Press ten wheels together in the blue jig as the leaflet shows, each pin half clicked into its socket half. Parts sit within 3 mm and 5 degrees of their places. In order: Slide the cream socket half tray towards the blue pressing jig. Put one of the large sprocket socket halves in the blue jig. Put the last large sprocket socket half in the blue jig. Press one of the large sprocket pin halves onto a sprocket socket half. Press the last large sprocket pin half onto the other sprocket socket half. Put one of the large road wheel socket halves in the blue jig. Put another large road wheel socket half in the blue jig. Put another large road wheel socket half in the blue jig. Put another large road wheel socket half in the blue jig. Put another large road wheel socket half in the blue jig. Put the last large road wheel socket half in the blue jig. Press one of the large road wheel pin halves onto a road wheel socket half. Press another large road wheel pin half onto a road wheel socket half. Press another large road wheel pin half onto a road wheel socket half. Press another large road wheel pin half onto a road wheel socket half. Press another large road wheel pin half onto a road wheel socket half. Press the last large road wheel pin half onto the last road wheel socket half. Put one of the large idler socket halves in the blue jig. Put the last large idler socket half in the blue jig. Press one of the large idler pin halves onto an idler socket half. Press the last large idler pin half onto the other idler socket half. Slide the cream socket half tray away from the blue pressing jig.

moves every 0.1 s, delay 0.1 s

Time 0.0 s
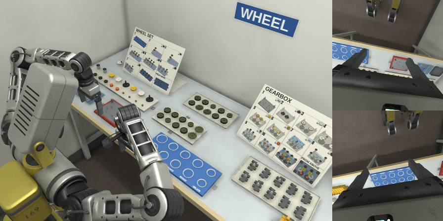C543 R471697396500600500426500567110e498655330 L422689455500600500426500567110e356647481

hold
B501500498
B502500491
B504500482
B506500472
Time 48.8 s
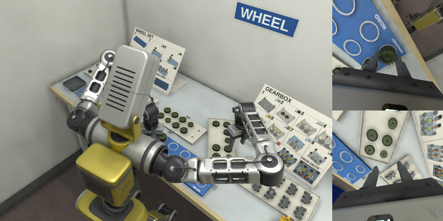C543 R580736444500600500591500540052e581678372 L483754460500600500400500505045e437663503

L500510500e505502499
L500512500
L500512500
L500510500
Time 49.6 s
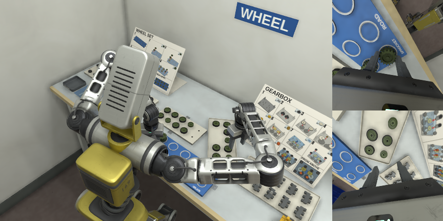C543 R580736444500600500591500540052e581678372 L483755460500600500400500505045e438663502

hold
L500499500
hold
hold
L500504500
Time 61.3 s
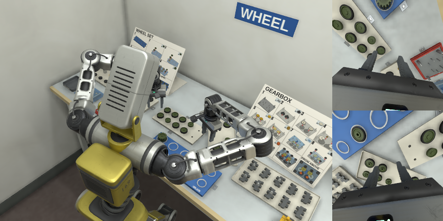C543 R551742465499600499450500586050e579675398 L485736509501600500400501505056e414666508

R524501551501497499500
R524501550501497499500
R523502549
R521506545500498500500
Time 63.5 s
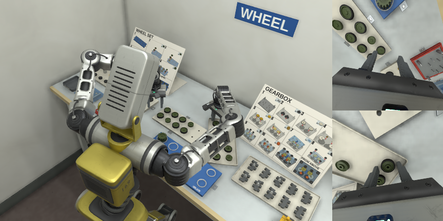C543 R568760502500600500444500583050e565690432 L485736509501600500400501505056e414666508

hold
R500499500500499500500
hold
hold
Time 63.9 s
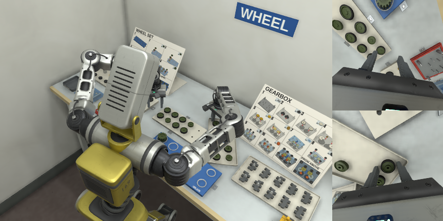C543 R568761502500600500444500583050e565690432 L485736509501600500400501505056e414666508

R500500500500500500460
R500500500500500500460
R500500500500500500460
hold
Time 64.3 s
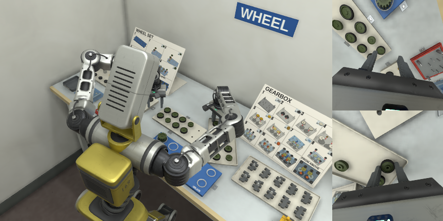C543 R568760502500600500444500583038e565690432 L485736509501600500400501505056e414666508

R500499500
R500491500
R499481500
R496467495
R491460489e506473487
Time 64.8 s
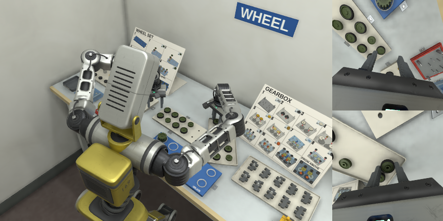C543 R568755502500600500444500583038e565688431 L485736509501600500400501505056e414666508

R481467477
R471481465
R467492459
R466497458
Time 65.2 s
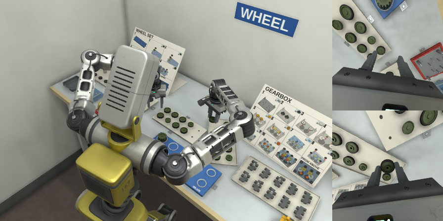C543 R558743491501600501444500583038e570678422 L485736509501600500400501505056e414666508

R465500458
R465500458e507490478
R465500458
R465501458
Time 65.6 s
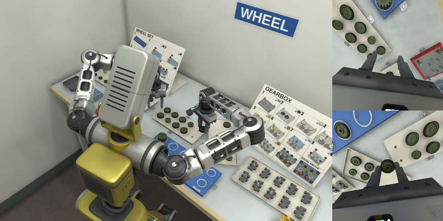C543 R544742473501600501444500583038e575674410 L485736509501600500400501505056e414666508

R466501459
R467502461
R471504466
R476506472e499496498
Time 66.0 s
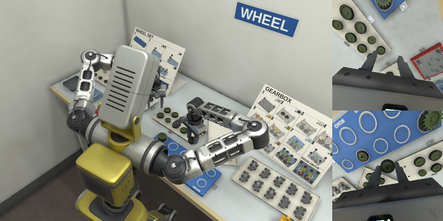C543 R529743455500600500444500583038e577672404 L485736509501600500400501505056e414666508

R483511481
R490515488
R495514495
R499510498
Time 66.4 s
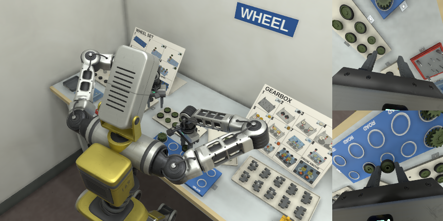C543 R523748448500600500444500583038e577672404 L485736509501600500400501505056e414666508

R500505500
R500502500
hold
hold
R500506501
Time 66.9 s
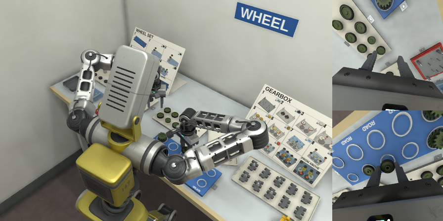C543 R523750448500600500444500583038e577673405 L485736509501600500400501505056e414666508

R500512501
R500515500
R500515500
R500513500
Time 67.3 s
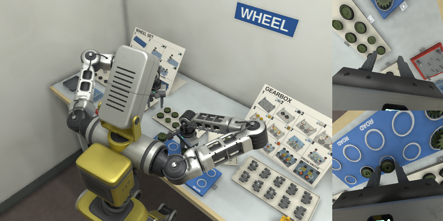C543 R523754448500600500444500583038e577675407 L485736509501600500400501505056e414666508

R500510500
R500505500
hold
hold
